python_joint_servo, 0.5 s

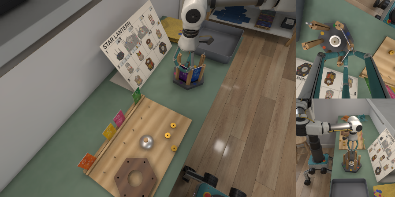R joints 72 78 -77 94 -95 84 114, 467 -446 116, 0 0 -100, 13 99 0, 0, tips 0 -6 198, 3 3 198, -4 3 198. Torso joints 372. Base. Camera 312 67 706, 33 -41 -85, -86 -51 -8
arm.servo_j([1.251, 1.360, -1.340, 1.648, -1.656, 1.466, 1.983])
arm.gripper.move(0.000)
arm.move_thumb(0.000, -0.006, 0.198)
arm.move_index(0.003, 0.003, 0.198)
arm.move_middle(-0.004, 0.003, 0.198)
torso.move(0.372)
base.move(0.000, 0.000, 0.000)

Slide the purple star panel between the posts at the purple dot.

arm.servo_j([1.248, 1.360, -1.340, 1.648, -1.657, 1.461, 1.983])
arm.move_thumb(0.000, -0.006, 0.197)
arm.move_index(0.003, 0.003, 0.199)
arm.move_middle(-0.004, 0.003, 0.199)
